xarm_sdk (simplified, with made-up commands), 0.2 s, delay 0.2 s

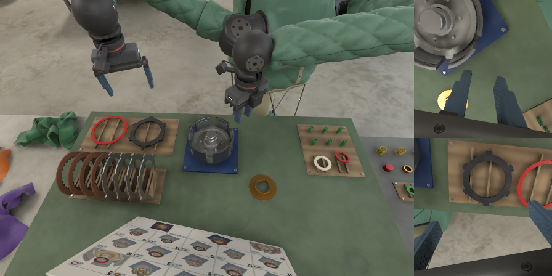R 326 -665 231, 0 0 -100, 0 -100 0, 110. L 466 -357 159, 0 -1 -100, -39 92 -1, 30. Camera 839 -536 629, -56 10 -82, 24 97 -5
right.set_servo_cartesian([326.2, -664.6, 231.5, -179.9, 0.1, 0.0])
right.set_gripper_position(850)
left.set_servo_cartesian([465.6, -357.2, 159.3, -179.6, -0.1, -157.2])
left.set_gripper_position(229)

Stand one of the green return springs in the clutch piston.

right.set_servo_cartesian([325.9, -665.6, 231.2, -179.9, 0.1, 0.0])
left.set_servo_cartesian([473.3, -252.1, 140.4, -180.2, 0.0, -143.5])
